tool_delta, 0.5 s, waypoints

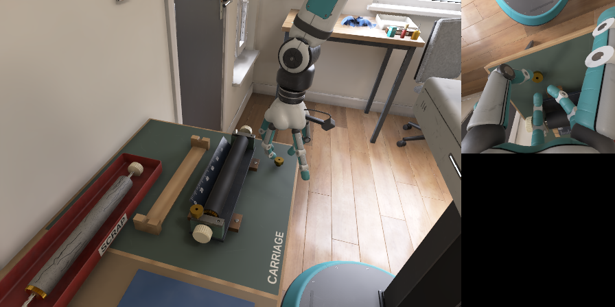R 148 446 591, -1 100 0, -100 -1 -3, 37, tips 0 -27 146, 112 -37 130, 15 21 146, -16 21 146, -109 -35 133. Base. Camera 495, 3 61 79, 100 -4 0

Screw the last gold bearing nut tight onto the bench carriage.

R501499505500500500501t500500502i502500498m501501501r500501501l496499497 B500500500
